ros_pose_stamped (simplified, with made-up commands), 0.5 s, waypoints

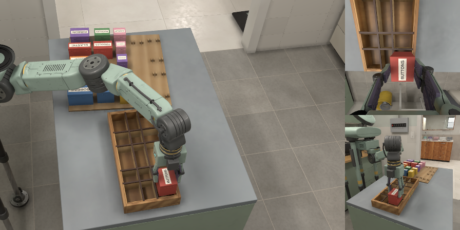R 701 -444 995, 0 0 -100, 100 0 0, 53. Base. Camera 462 -1129 2136, 21 61 -76, 97 -23 8
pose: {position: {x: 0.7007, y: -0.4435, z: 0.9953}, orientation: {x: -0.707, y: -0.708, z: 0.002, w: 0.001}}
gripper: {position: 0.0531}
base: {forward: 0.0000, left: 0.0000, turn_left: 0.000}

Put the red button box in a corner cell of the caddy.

pose: {position: {x: 0.7011, y: -0.4417, z: 0.9896}, orientation: {x: -0.709, y: -0.705, z: 0.002, w: 0.001}}
gripper: {position: 0.0451}
